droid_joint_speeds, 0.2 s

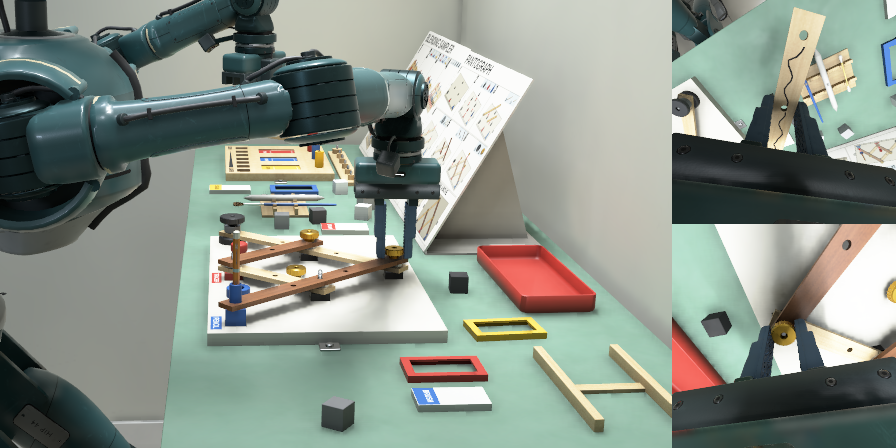R joints 100 5 -100 74 -77 84 161, 488 33 40, 0 0 -100, -100 7 0, 25. L joints 147 91 -120 120 103 -113 -8, 310 412 140, 0 0 -100, 64 77 0, 25. Torso joints 243. Base. Camera 260 -1401 442, 10 96 -25, 100 -10 2

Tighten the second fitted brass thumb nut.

[-0.09, 0.01, 0.12, -0.01, -0.11, 0.09, -2.16, 0.64, 0.00, 0.00, 0.00, 0.00, 0.00, 0.00, 0.00, 0.83, 0.000, 0.000, 0.000, 0.00]
